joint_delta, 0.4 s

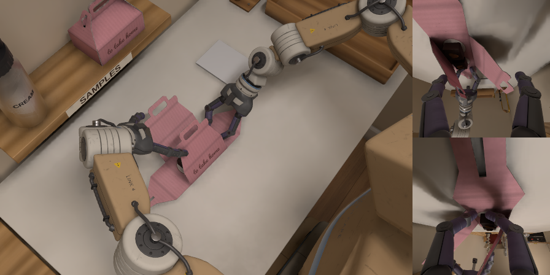R joints 101 25 -121 87 -20 17 -7, 491 -48 16, 13 66 -74, -98 19 -1, 14, tips 0 -16 146, 0 15 147. L joints 104 10 -113 45 -47 52 -35, 551 71 97, -2 -64 -77, 100 -2 -1, 126, tips 0 74 146, 0 -73 147. Torso joints 375. Base. Camera 185 348 1003, 28 -34 -90, -75 -66 2

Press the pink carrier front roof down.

R499501501500499500499507t500499501i500505502 L501503503506499492500500t500500500i500501501 B500500500
